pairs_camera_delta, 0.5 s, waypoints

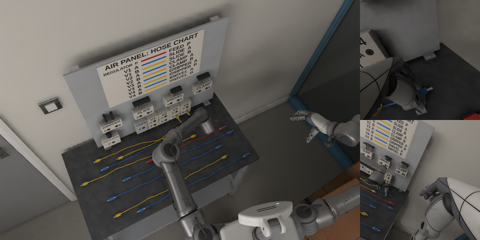R 548 43 1380, -29 38 88, -42 -88 24, 104, tips 9 -10 133, 25 112 135, 6 113 135, -11 113 131. L 163 14 1833, 28 35 90, 49 75 -44, 0, tips 18 -39 121, 19 -62 123, 7 -47 76, -11 -44 68. Base. Camera 1598, 2 -50 -87

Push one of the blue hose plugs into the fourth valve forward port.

R: position x=+0 y=+0 z=+0 index index_x=+0 index_y=+0 index_z=+0 middle middle_x=+0 middle_y=+0 middle_z=+0 ring ring_x=+0 ring_y=+0 ring_z=+0 | L: position x=-9 y=-9 z=-36 rotation rx=-1.5 ry=-3.1 rz=-15.8 thumb thumb_x=+1 thumb_y=-8 thumb_z=-2 index index_x=+2 index_y=+7 index_z=-3 middle middle_x=+0 middle_y=+0 middle_z=-5 ring ring_x=+0 ring_y=-2 ring_z=-5 | base forward=+0 left=+0 turn_left=+0.0
